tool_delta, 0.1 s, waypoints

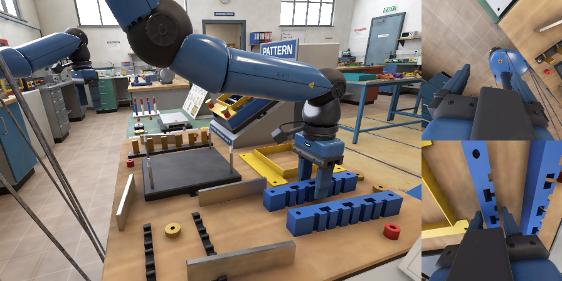R 221 284 452, 1 100 0, 30 0 -95, 44. L -464 138 855, 0 100 0, 80 0 -61, 94. Base. Camera 313, -1 34 94, 100 4 0

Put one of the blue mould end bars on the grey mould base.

R500500499499499499460 L500500500500500500500 B500500500
